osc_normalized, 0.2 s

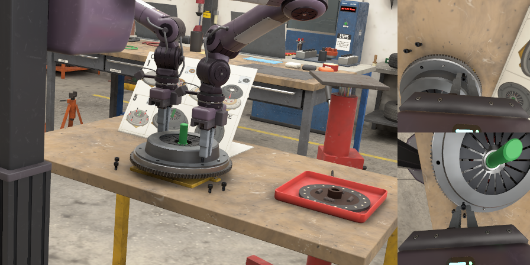R 354 -206 891, 0 0 -100, 99 11 0, 12. L 464 8 892, 0 0 -100, 99 11 0, 12. Base. Camera -868 -918 1296, 83 50 -24, 53 -84 9

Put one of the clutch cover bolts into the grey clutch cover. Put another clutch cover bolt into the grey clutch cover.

[0.000, -0.001, -0.003, 0.000, 0.000, 0.000, 1.00, -0.001, 0.000, -0.003, 0.000, 0.000, 0.000, 1.00, 0.000, 0.000, 0.000]
